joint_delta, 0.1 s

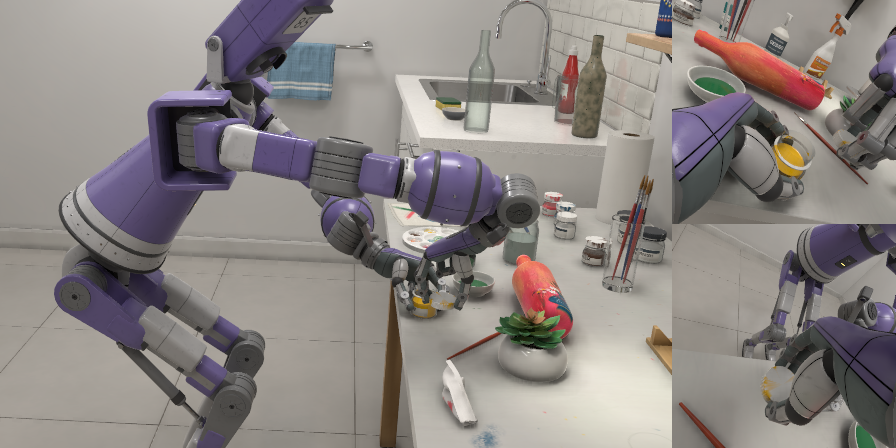R joints 129 40 -108 40 122 -115 -150, 536 -365 69, 0 1 -100, -88 48 1, 40, tips 15 17 124, 24 72 125, 7 72 125, -10 43 55. L joints 89 -3 -87 88 -9 -59 144, 518 -288 23, 23 -85 -47, -97 -26 0, 41, tips 15 -16 124, 24 -71 125, 6 -73 124, -10 -43 56. Torso joints 272. Camera 353 -1591 612, -1 95 -32, 100 2 4

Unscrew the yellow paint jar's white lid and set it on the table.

R471487469469517538478485t501515498i499492499m500493498r500500500 L500499500500501500500485t502462488i497517495m499519494r500500500
